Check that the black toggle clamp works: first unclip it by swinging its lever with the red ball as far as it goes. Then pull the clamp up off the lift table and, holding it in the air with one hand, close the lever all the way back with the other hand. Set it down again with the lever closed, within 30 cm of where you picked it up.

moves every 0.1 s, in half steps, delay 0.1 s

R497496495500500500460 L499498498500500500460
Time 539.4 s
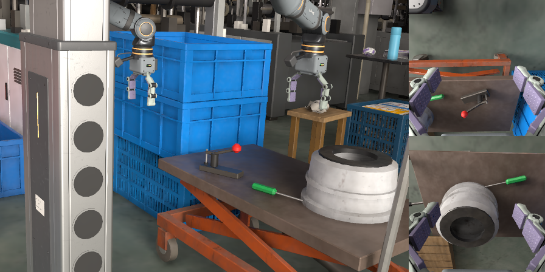C515 R575569609500600500440500580106e536484543 L454581649500600500439500580106e389488615

R500498492500500500460 L508502502502498499460
R505498489500500500460e499508496 L520508508505494497460
R515496484500500500460e499518489 L544520522511488493460
R525490478502500501468e502526486 L567534533518482489460
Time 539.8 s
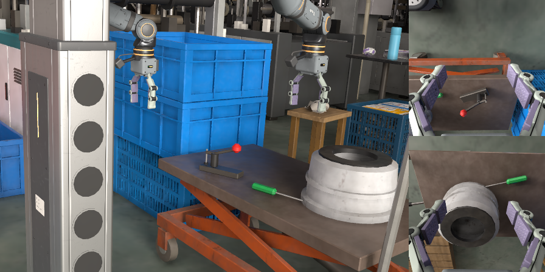C515 R576569609500600500440500580078e536486542 L457583651501600502437499578078e390495612

R535478475e505528483 L590546542524476484460
R540468470501498502500 L606554545529472482460
R541454469503498505500 L612558544531470480460
R540440470503498505500 L612560544533472481466
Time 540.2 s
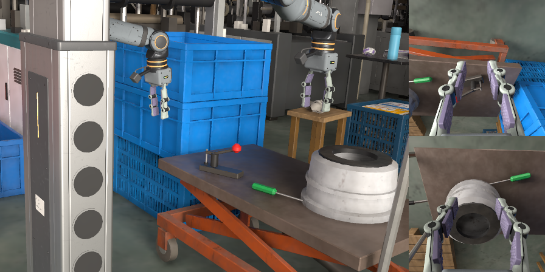C515 R582565605499600501439498580060e537490539 L473592658510598516426496567019e405515601

R538432470503498505500 L612560543536472479500
R536428471503498505500 L613560541537474480500
R531426468 L614558539538476478500
R528426464501498504500 L615556535538480478500
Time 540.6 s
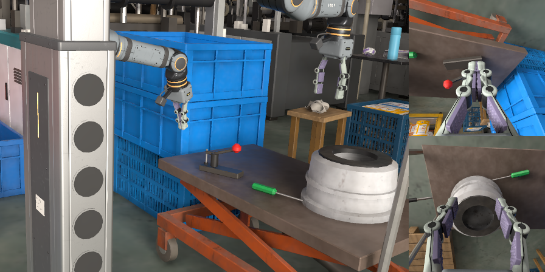C515 R589553600496600503439495579060e539493536 L492603666516592537416493554000e425526592

R520426462499500502500 L617550534539486476500
R514426460 L621542535539492474500
R507432462497502497500 L623526535538500472500
R502440465495502494500 L621508537534508471500
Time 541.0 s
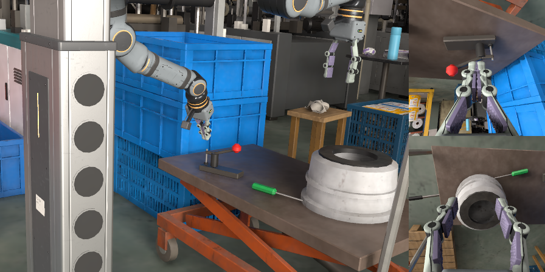C515 R592541594496600503439495579060e539496534 L512611672525579556412495547000e446526591

R499452475494502494500 L603494531525514474500
R497466482494502494500 L576486525517516480500
R497478489495502496500 L546488514508512488500
L521490506
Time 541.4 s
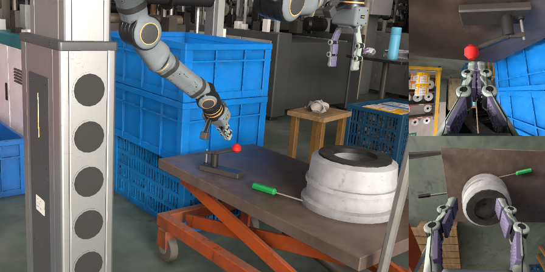C515 R592535591500600501440499580060e537498534 L527611677539568563415500553000e458522596

L506494502
hold
hold
hold
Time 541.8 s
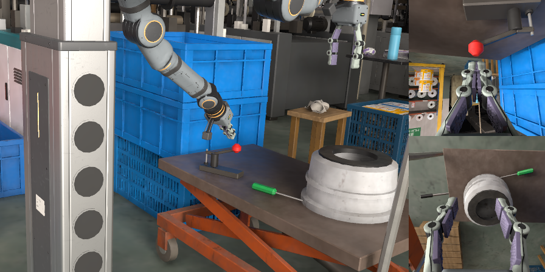C515 R592534591500600500440500580060e537498534 L528610678540567562416500554000e459521597

hold
hold
L497494497
R499496496 L497492497
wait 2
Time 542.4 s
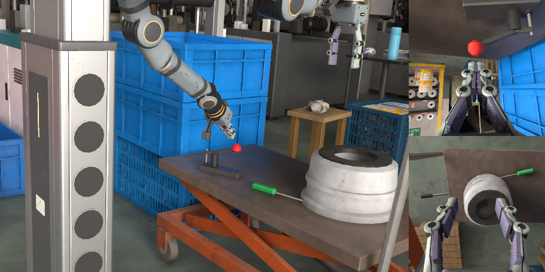C515 R592534591500600500440500580060e537498534 L527610678540567563416500554000e458522597

hold
L499494498
R499500498
R499502498 Le496508499
R499506498 L498494499e493514496
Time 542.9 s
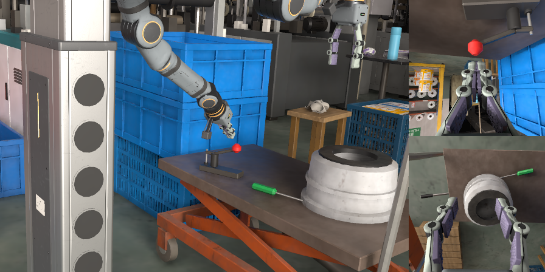C515 R592534591500600500440500580060e537498534 L527610678540567562416500554000e458522596

R499512498e502512501 Le488522492
R499516498e502516501 Le486526492
R499520498e502522501 Le484532491
R499526498e502526501 L499496498e483536488
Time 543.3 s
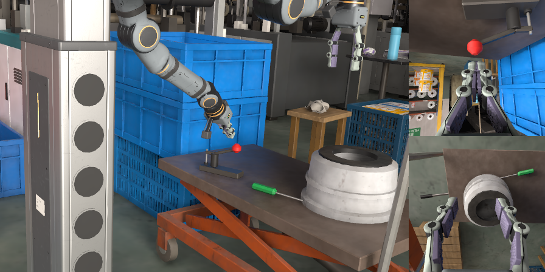C515 R592537591500600500440500580060e537501534 L527610678540567562416500554000e455527595

R499530498e502530501 Le481540488
R499534498e502534501 Le480544490
R499536498e502538501 Le478548489
R499540498e502540501 Le480550490
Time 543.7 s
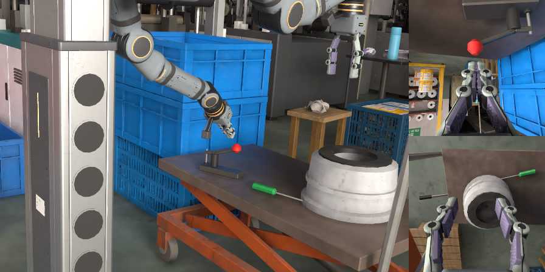C515 R592542591500600500440500580060e537507534 L527609678540567562416500554000e451534593

R499544498e502544501 Le480552492
R499546498e502546501 Le480554492
R499550498e502550501 Le481556494
R499552498e502552501 Le483558495
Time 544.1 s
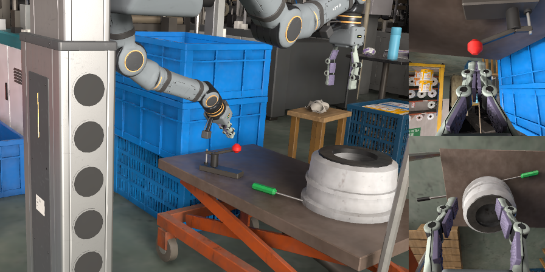C515 R592550591500600500440500580060e537515534 L527609678540567562416500554000e447543591

R499554498e502552501 L501496498e485558495
R499554498e502552499 Le486556498
R501556498e502552499 Le488554498
R501556498e502552499 Le489554501
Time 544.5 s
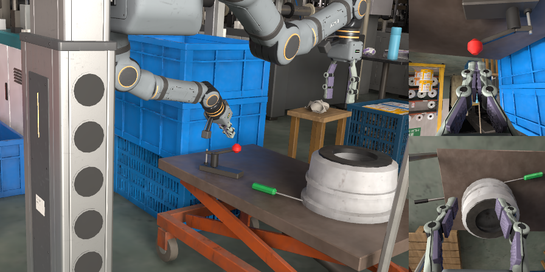C515 R592560591500600500440500580060e537524534 L527609678540567562416500554000e444553590

R501558496e502554499 Le491554502
R499556496e502554499 Le491554503
R499556498e501554498 Le493554504
R499554498e502554501 Le494554505
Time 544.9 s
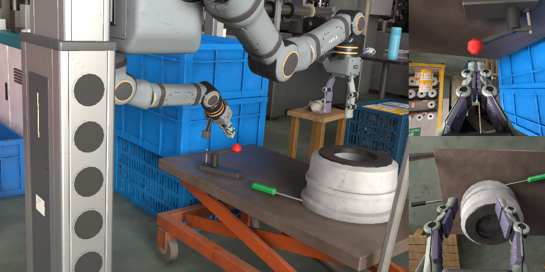C515 R592570591500600500440500580060e537533534 L527609678540567562416500554000e442562590

R499554498e502554501 Le494554505
R499552498e502552501 Le496554507
R499550498e502552501 Le498552508
R499546498e502550501 Le498552508
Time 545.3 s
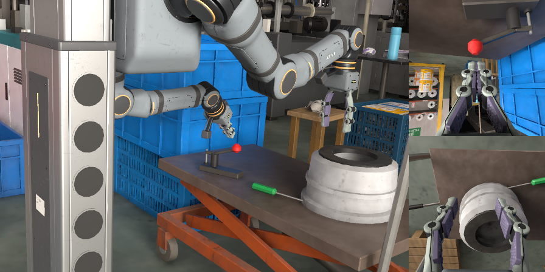C515 R592579591500600500440500580060e537543534 L527609678540567562416500554000e440572591

R499544498e504550501 Le499550510
R501540498e504546501 L501498498e500548508
R501538498e504540501 Le502542509
R501532498e502534501 Le502534507
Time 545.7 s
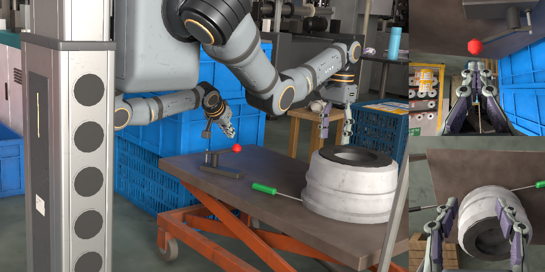C515 R592587591500600500440500580060e537551534 L527609678540567562416500554000e440580593

R499530498e502530501 Le502528507
R499524498e502526501 Le502524507
R499522498e502520501
R499516498e502516501 L498500499
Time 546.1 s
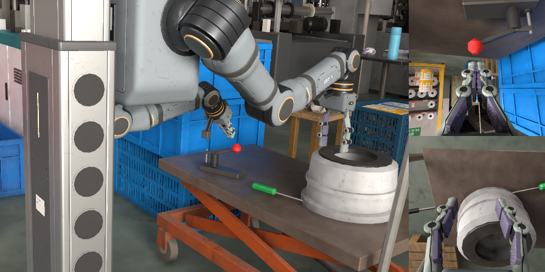C515 R592592590500600500440500580060e537556534 L527609678540567562416500554000e440584594

R499512498e502510501
hold
L501498498
hold
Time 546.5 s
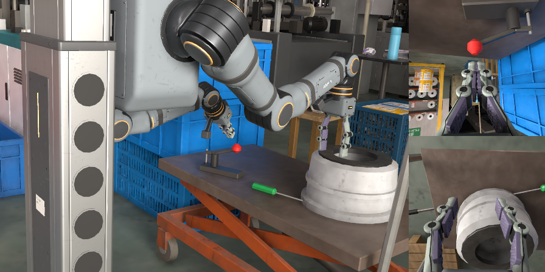C515 R592594590500600500440500580060e537558534 L527610678540567562416500554000e439586595

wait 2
L506504508505504497500
L515510519508508494500
L527518535513514491500
L533524543516518490500
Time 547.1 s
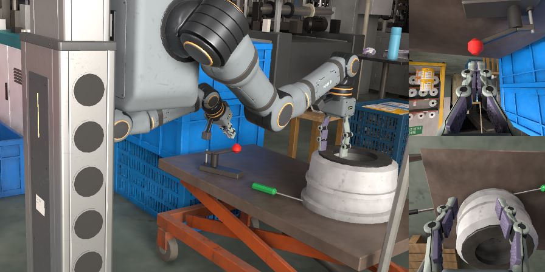C515 R592594590500600500440500580060e537558534 L529611680543565563417500556000e440585596

L530530538513518491500
L523536526511514493500
L515542511
L513546500
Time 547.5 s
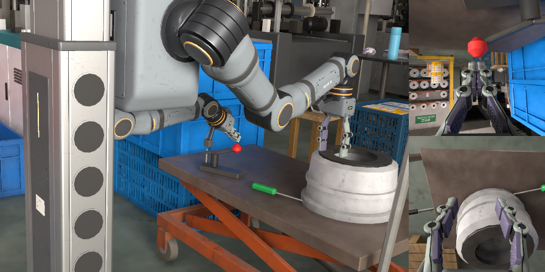C515 R592594590500600500440500580060e537558534 L534617686551558563422500563000e442584598

L507550496
R500500500 L505554497
L501550498
L496546499
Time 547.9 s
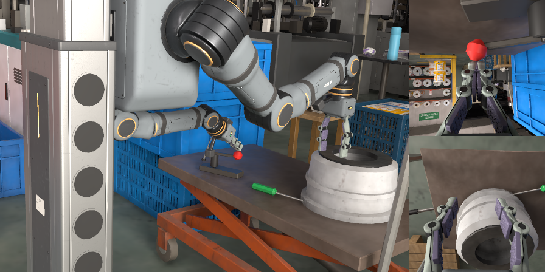C515 R592594591500600500440500580060e537558534 L535625686552557563423500564000e444585596

L494538500
L494530500
L496520501
L496514501
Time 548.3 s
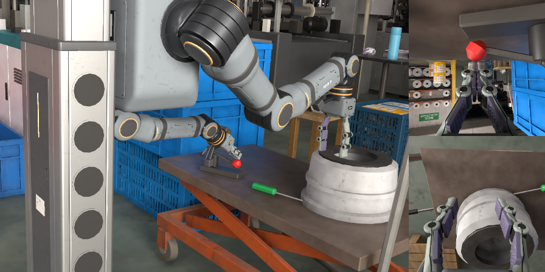C515 R592594591500600500440500580060e537558534 L535631686552557563423500564000e445585596

hold
hold
hold
L494496494
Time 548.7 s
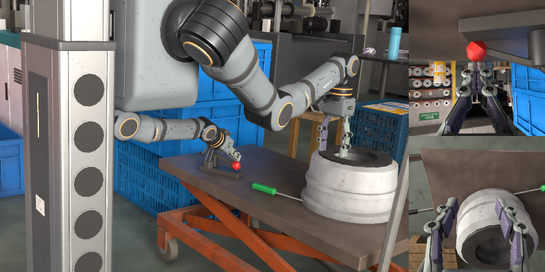C515 R592594590500600500440500580060e537558534 L534633686553557563423500564000e445584596

L487486488499498502538
L468480480
L450478479
L429494487
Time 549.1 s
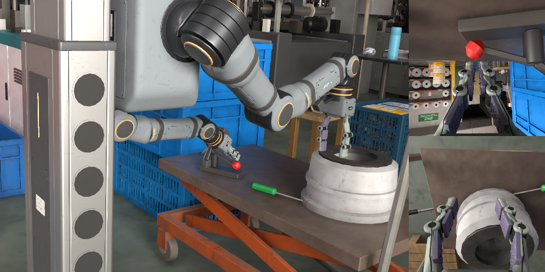C515 R592594591500600500440500580060e537558534 L530631684552557564422500563019e440586595

L416512500
L411528517
L412536528
L426532530
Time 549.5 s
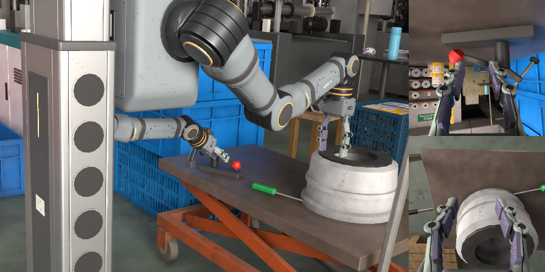C515 R592594591500600500440500580060e537558534 L518633685552558563423500563038e430585595

L444524525
L468512515
hold
hold
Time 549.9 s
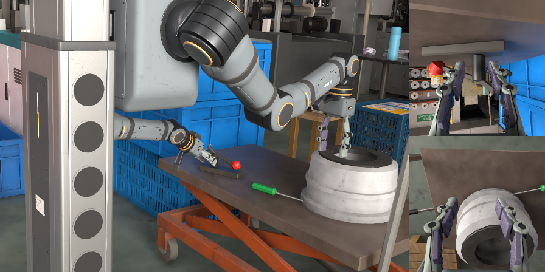C515 R592594591500600500440500580060e537558534 L509638689552557563423500563038e423583599

L499498498
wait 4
L503498497
hold
hold
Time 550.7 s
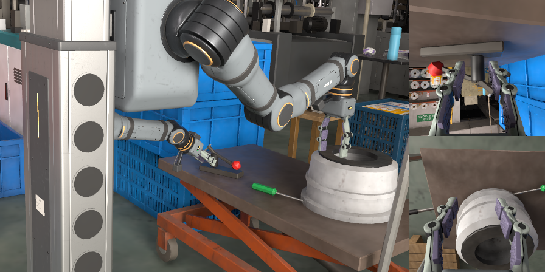C515 R592594591500600500440500580060e537558534 L509638689552557564422500563038e423583598

L501498498
hold
hold
L506502508
L513508519
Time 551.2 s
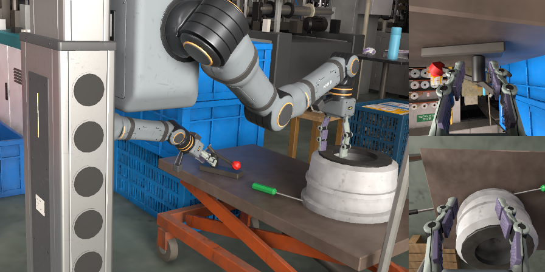C515 R592594591500600500440500580060e537558534 L509638689552557564422500563038e424583598

L522510530
L527510535
L526504531
L520500523
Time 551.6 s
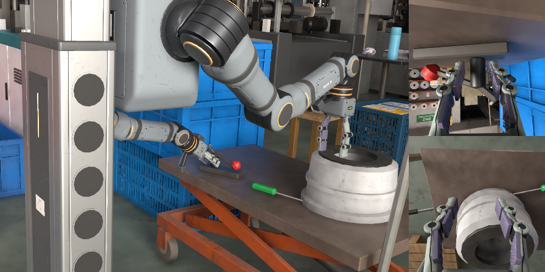C515 R592594591500600500440500580060e537558534 L513640695552557564423500563038e431583602

L511498512
hold
hold
L500496500501500498462
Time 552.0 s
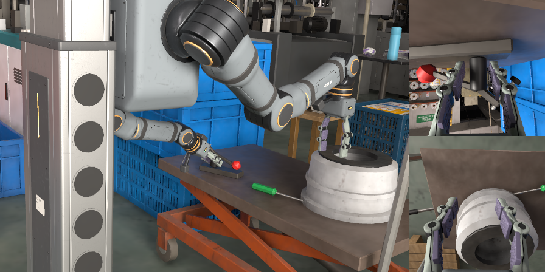C515 R592594591500600500440500580060e537558534 L515641697552557563423500563038e434582603

hold
hold
L499496498
hold
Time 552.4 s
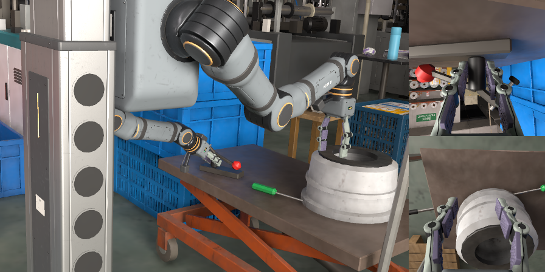C515 R592594591500600500440500580060e537558534 L515641697552557564422500563027e434582603

hold
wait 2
R505486506504498499500 L499490498
R510476516509494497500 L499480498
R519458527516486495500 L501462498
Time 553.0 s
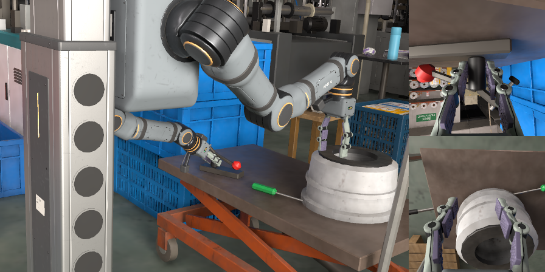C515 R592593591500600501439499580060e538557534 L515641697552557564422500563027e433582603

R523448534523480492500 L505442497
R522444536530476490500 L511430491501504498500
R519452533535476490500 L520420483501506498500
R512462529537474488500 L535416473501512498500
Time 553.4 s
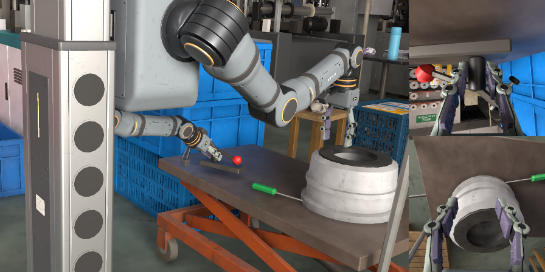C515 R596586597504599514431492572060e540555534 L515633696552558563423500564027e430581603

R508472523537474488500 L549414463501516498500
R504478520537472488500 L561416456501520496500
R501482517537474488500 L566414453501522496500
R499484516537474488500 L569416452501524496500
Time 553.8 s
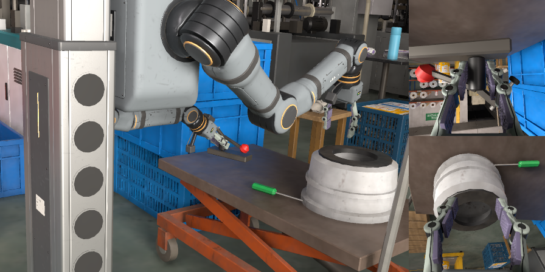C515 R598581602506593536420484557060e539561530 L523620690557558558429500571027e430581603

R497484516537474488500 L570416450501524496500
R496486513537474488500 L570416450499524496500
R497486511538474486500 L570416448499524496500
R495488511538474486500 L573420447499524498500
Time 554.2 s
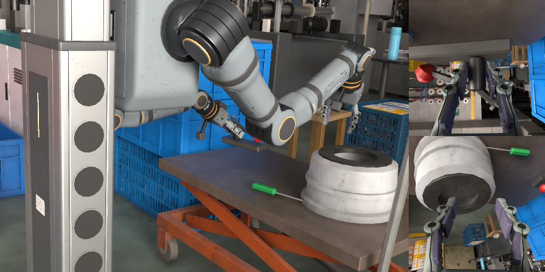C515 R597579605506585553412480542060e538565526 L533608683564558550438500578027e433582604

R495488511538474486500 L577424446501524496500
R492486512537472488500 L580432443501526496500
R495486511537472488500 L583436441499526496500
R493484510537472488500 L581440439499528498500
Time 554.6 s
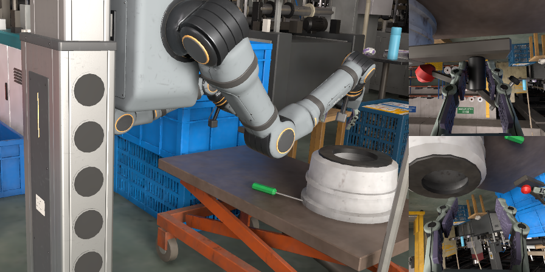C515 R596577607501569572404480521060e537571519 L548596673571558539451500587027e445582603

R493484510537474488500 L581440439499528498500
R493482510537474488500 L581442439499528498500
R493482510535474488500 L581442439499528496500
R493482510535474488500 L581442439499528498500
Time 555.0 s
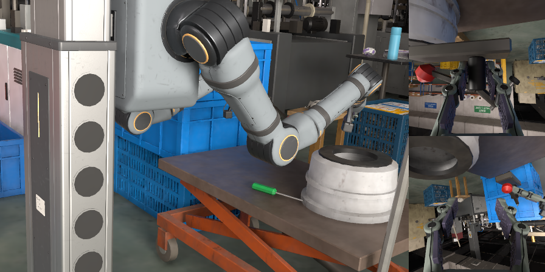C515 R595575610493553585401485502060e539573514 L562587663577558527466501594027e458580601

R493480510536474486500 L579442438499528498500
R493480510537474488500 L574446443499526498500
R493478508535476488500 L566450447499522498500
R494482505528480492500 L552460459499518498500
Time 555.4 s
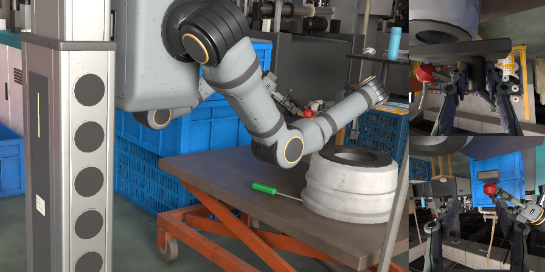C515 R594572612483536592401494484060e541572512 L575578654580558514482501598027e471575599

R495484503519486493500 L537468469499512498500
R498490501512492495500 L518480482499508498500
hold
hold
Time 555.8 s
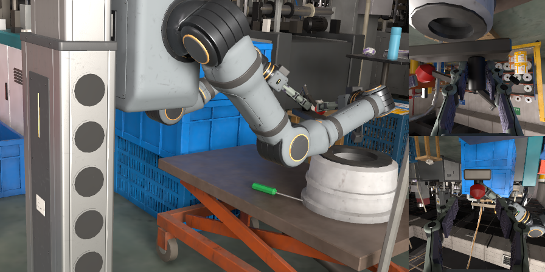C515 R594570613477526594403500476060e543571512 L582574649581558508489502599027e475573599

L498494499499500498500
hold
hold
R494500506500500500492
R490504518 L497494497499500498500
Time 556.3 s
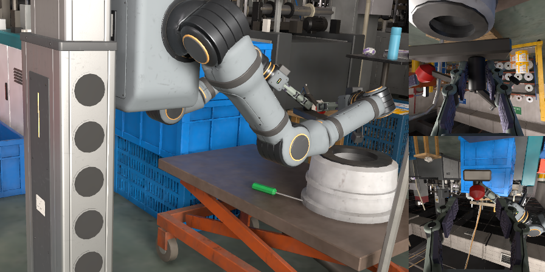C515 R594570613477526594403500476060e543571512 L582574649582557508489502599027e475573599

R485510535
R483512549502502499500
R482514553
R485512550 L498494499
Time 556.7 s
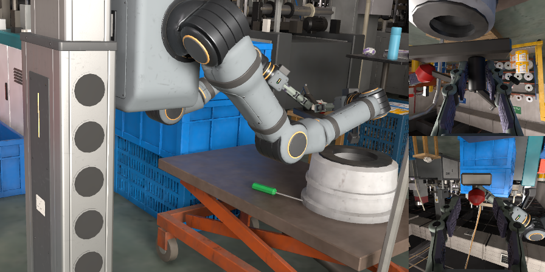C515 R592572619477525594403501476052e541569516 L582574649582557508489502599027e475573599

R488508540500500500500
R489504528
R493500517
hold
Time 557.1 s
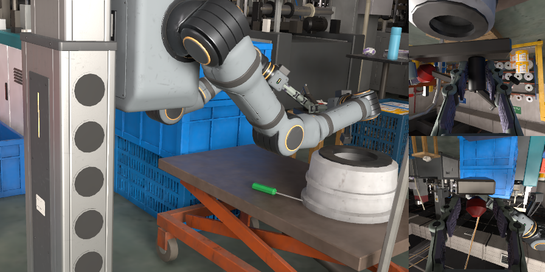C515 R590574626477525594403501476052e541567520 L582574649582557508489502599027e475573599

hold
R499496498500500500460
R499496498500500500460
R499496498500500500460
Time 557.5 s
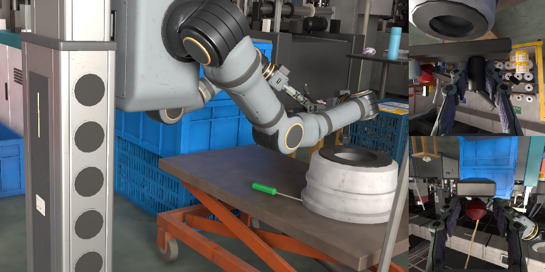C515 R590574627477525594403501476050e541567521 L582574649582557508489502599027e475573599

R499498498500500500460
R499496498501500498466
R497496497
hold
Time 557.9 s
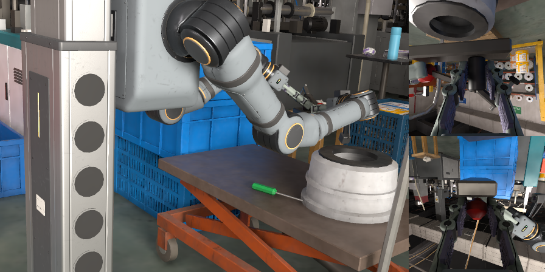C515 R590574627477525594403501476031e541567521 L582574649582557508489502599027e475573599

R497498497500500500500
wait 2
R499490496492500498500
R499480496483500495500
R497470495473500492500
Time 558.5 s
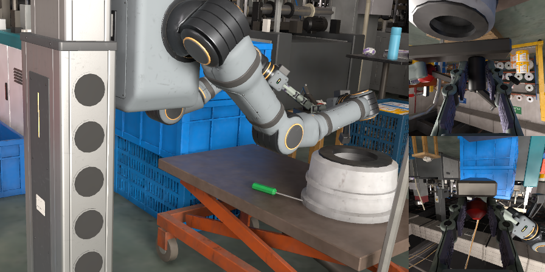C515 R590574627477527594403501476031e541567521 L582574649582557507489503599027e475573599

R497462495466500490500
R497460495462500488500
R497458497462500488500 L499496498
R498456501461500490500
